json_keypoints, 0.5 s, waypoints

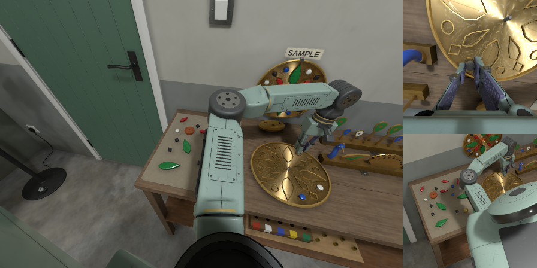R 776 -180 826, 0 0 -100, -30 95 0, 17. Base. Camera 231 33 1305, 65 29 -70, 41 -91 0
{"arm": {"points": [776.0, -180.4, 946.3, 781.2, -197.6, 826.2, 770.2, -162.7, 826.3]}, "base": [0.0, 0.0, 0.000]}

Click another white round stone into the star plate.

{"arm": {"points": [776.3, -181.8, 942.7, 780.2, -194.9, 822.7, 771.9, -168.4, 822.8]}, "base": [-0.2, -0.3, 0.000]}
